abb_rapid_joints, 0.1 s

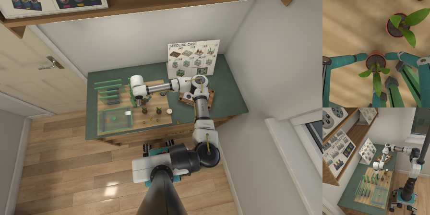R joints 85 18 -94 108 82 -86 2, 501 63 56, 0 0 -100, 2 100 0, 42, tips 0 -28 199, 23 13 199, -23 14 199. Torso joints 370. Base. Camera 57 -14 1029, 35 -6 -93, -17 -99 0
MoveAbsJ [85.3,18.1,-94.0,108.3,82.1,-86.4,1.7], vmax, fine, tool0;
g_MoveTo 41.6;
Set_thumb [0.0,-27.9,199.0];
Set_index [23.2,13.0,199.4];
Set_middle [-23.5,13.7,199.3];
Set_torso [370.0];
Set_base [0.0,0.0,0.0];

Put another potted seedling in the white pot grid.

MoveAbsJ [86.1,18.2,-93.4,108.6,83.1,-87.0,1.8], vmax, fine, tool0;
g_MoveTo 27.1;
Set_thumb [0.0,-23.5,198.2];
Set_index [17.1,9.3,197.9];
Set_middle [-17.6,10.3,198.0];
Set_torso [371.4];
Set_base [0.0,0.2,0.0];
